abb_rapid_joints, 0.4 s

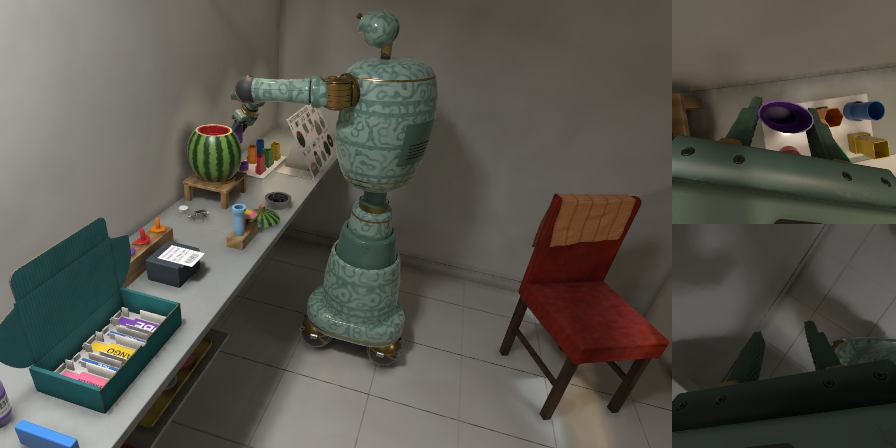R joints 45 60 -75 120 96 -135 35, 304 -375 105, -12 -50 -86, -97 25 -1, 48. L joints 90 42 -106 89 74 -68 -90, 612 268 198, 51 10 -86, 18 -98 -1, 51. Torso joints 380. Base. Camera -1041 1375 888, 58 -64 -50, -70 -71 10
T_ROB_R: MoveAbsJ [44.6,60.3,-75.1,119.6,95.9,-135.3,35.3], vmax, fine, tool0;
T_ROB_R: g_MoveTo 48.1;
T_ROB_L: MoveAbsJ [90.3,41.8,-105.7,88.6,73.8,-68.0,-89.5], vmax, fine, tool0;
T_ROB_L: g_MoveTo 51.1;
Set_torso [379.7];
Set_base [0.0,0.0,0.0];

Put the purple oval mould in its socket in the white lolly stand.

T_ROB_R: MoveAbsJ [44.7,60.3,-75.1,119.6,96.0,-135.4,35.4], vmax, fine, tool0;
T_ROB_L: MoveAbsJ [83.3,33.5,-106.9,81.8,68.2,-73.3,-67.8], vmax, fine, tool0;
T_ROB_L: g_MoveTo 41.3;
Set_base [-0.1,-0.1,0.0];
